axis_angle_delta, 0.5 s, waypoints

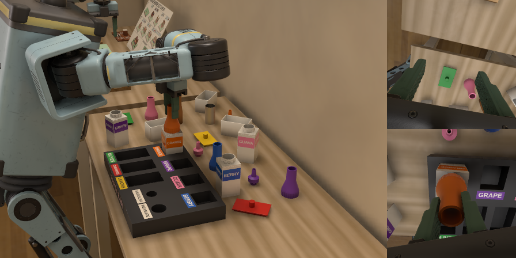R 360 -125 174, 0 0 -100, 11 -99 0, 28. L 349 435 292, 0 0 -100, 99 -17 0, 71. Base. Camera -287 -1472 829, 43 80 -43, 88 -48 -1

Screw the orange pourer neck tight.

right position: 0.1 0.0 0.0; rotation: 0.00 0.00 -1.00 61.5; gripper: 2.4
left position: 0.0 0.0 0.0; rotation: 0.36 -0.61 0.71 0.9
base: 0.0 0.0 0.0
